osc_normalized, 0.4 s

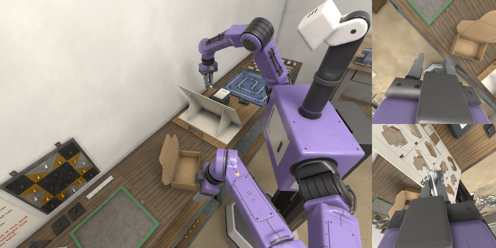R 384 -456 333, -2 4 -100, -92 -39 0, 18. L 425 193 312, 43 -1 -90, -2 -100 0, 50. Base. Camera 386 493 976, 12 -69 -72, -99 -8 -9

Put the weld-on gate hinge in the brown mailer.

[0.261, 0.651, -0.001, 0.005, 0.005, 0.208, 0.74, 0.000, 0.000, 0.000, 0.000, 0.000, 0.000, -0.06, 0.000, 0.000, 0.000]
